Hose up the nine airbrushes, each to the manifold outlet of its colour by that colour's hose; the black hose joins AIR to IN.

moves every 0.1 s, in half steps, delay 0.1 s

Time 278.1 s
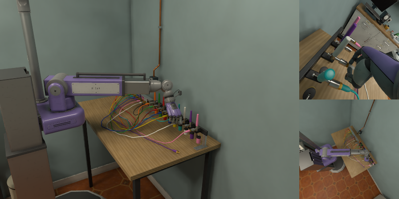C521 R542661561498599512541512410000t514537604i519560603m507532570r492529564l483531557e503607577

R489476489500502500500t502492501i499507502m500502511r499501506l500500509
R486458480500506500500t503497500i500503501m500502508
R484448459502518501500m500501505l500501508
R480452441501534503500i500499500m500501506r500500505
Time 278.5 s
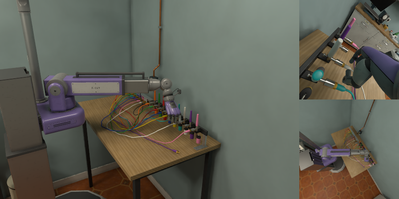C521 R540656559498599512540512409006t516529604i518567605m507533578r492530571l482531563e502603575

R481472422501548503500t500501500m500502508r500500505l500502504
R484496413499556502500r500501505l500501502
R489514412501560503500m500501503l500501502
R489524417501564503500m499501501l500500503
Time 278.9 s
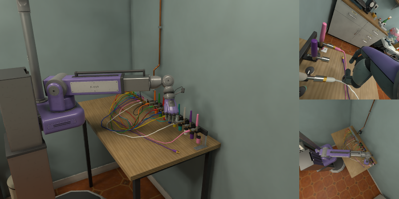C521 R537651545501599513511513401006t517530604i518566605m507535586r492531576l482532568e505598565

R492530422501564503500
R494534427499564502500
R495542429502564501500
R495548434502562501500
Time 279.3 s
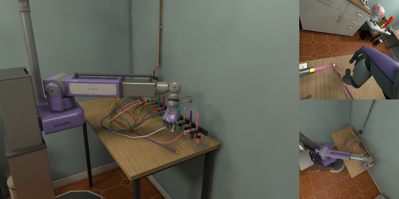C521 R536656529506599513467514407006t517530604i518566605m506536587r492531578l482532570e514603552

R498554450502554501500
R499558474500546500500
R504558512500542500500
R507554543500540500500
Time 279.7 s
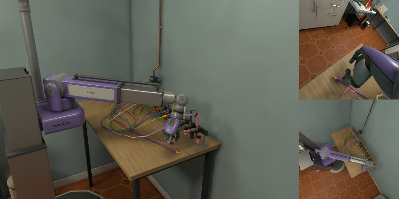C521 R536668519511599511434516427006t517530604i518566605m506536587r492531578l482532571e522612540

R507540554502528501500
R504528545502514501500
R501512526
R500504511
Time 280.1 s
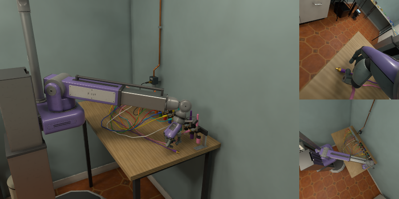C521 R537677527512599509420516442006t517530604i518566605m506536587r492531578l482532571e526620545

hold
hold
hold
R501498498498492499500
